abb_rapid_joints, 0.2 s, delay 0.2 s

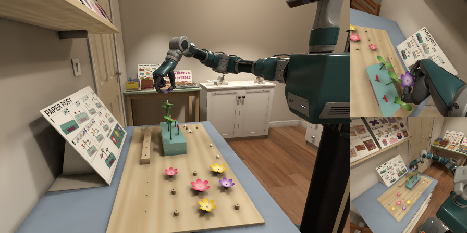R joints 93 48 -74 93 94 -71 0, 591 -120 238, -1 0 -100, 70 72 0, 20, tips 16 22 107, 17 70 108, 7 44 71, -10 40 63, -22 40 57. Torso joints 616. Base. Camera 490 691 404, 7 -94 -32, -100 -7 -3
MoveAbsJ [93.3,48.3,-74.4,93.1,93.5,-71.0,-0.3], vmax, fine, tool0;
g_MoveTo 19.9;
Set_thumb [16.4,22.1,107.0];
Set_index [16.9,69.9,107.6];
Set_middle [6.6,44.0,70.6];
Set_ring [-10.4,40.3,62.8];
Set_little [-21.7,40.0,56.7];
Set_torso [616.4];
Set_base [0.0,0.0,0.0];

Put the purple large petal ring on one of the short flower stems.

MoveAbsJ [90.7,54.2,-74.0,90.8,93.9,-70.2,-5.2], vmax, fine, tool0;
g_MoveTo 18.3;
Set_thumb [16.2,23.0,106.4];
Set_index [16.8,68.1,106.8];
Set_middle [6.6,43.9,71.3];
Set_ring [-10.5,40.3,62.7];
Set_little [-21.4,40.1,56.6];
Set_torso [614.0];
